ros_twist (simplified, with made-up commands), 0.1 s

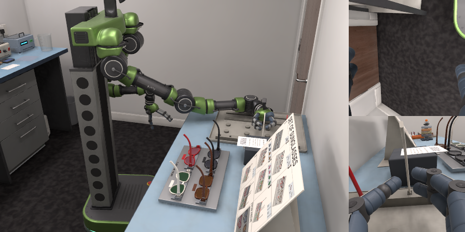R 759 -339 970, -20 -98 -2, -98 20 0, 14, tips 0 -16 146, 12 15 147, -12 15 146. L 235 193 697, 51 -16 -84, -82 20 -53, 126, tips 0 75 145, 12 -74 147, -12 -74 147. Base. Camera 461 -1623 1652, -7 89 -44, 100 7 -2

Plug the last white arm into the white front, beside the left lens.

right_twist: {linear: {x: -0.023, y: -0.066, z: 0.000}, angular: {x: 0.00, y: 0.00, z: 0.00}}
right_gripper: {position: 0.013}
right_thumb: {thumb_x: 0.000, thumb_y: 0.000, thumb_z: 0.000}
right_index: {index_x: 0.000, index_y: 0.000, index_z: 0.000}
right_middle: {middle_x: 0.000, middle_y: 0.000, middle_z: 0.000}
left_twist: {linear: {x: 0.000, y: 0.000, z: 0.000}, angular: {x: 0.00, y: 0.00, z: 0.00}}
left_gripper: {position: 0.126}
left_thumb: {thumb_x: 0.000, thumb_y: 0.000, thumb_z: 0.000}
left_index: {index_x: 0.000, index_y: 0.000, index_z: 0.000}
left_middle: {middle_x: 0.000, middle_y: 0.000, middle_z: 0.000}
cmd_vel: {linear: {x: 0.000, y: 0.000}, angular: {z: 0.00}}
